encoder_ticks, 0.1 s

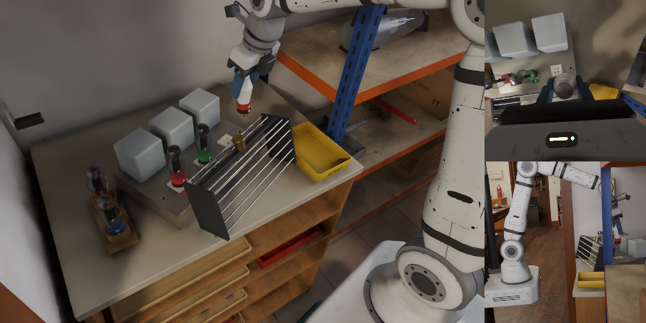R joints 5 10 104 6 51 -16, 580 -23 208, 26 6 -96, 14 -99 -3, 42. Torso joints 403. Camera 89 427 649, 51 -47 -72, -66 -75 3
2100,2167,3227,2119,2631,1868,42,403

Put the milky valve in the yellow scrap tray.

2154,2169,3172,2106,2746,1884,33,403
